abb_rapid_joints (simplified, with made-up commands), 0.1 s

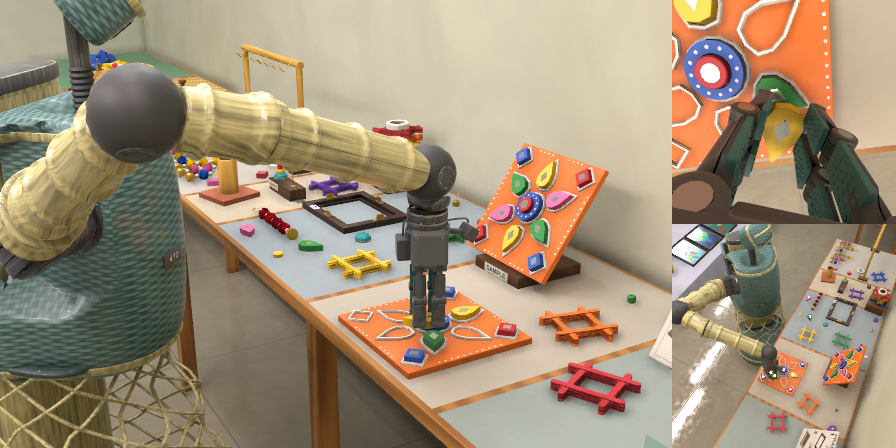R joints 128 29 53 105 119 68 38, 712 -79 878, 0 0 -100, 36 -93 0, 31. Torso joints 454. Base. Camera 1026 -1325 1487, -33 88 -34, 94 34 -3
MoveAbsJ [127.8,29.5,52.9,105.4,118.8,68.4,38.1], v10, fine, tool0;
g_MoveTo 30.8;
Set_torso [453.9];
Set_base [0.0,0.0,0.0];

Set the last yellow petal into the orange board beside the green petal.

MoveAbsJ [126.8,29.7,55.6,109.8,117.1,68.2,27.6], v300, fine, tool0;
g_MoveTo 24.0;
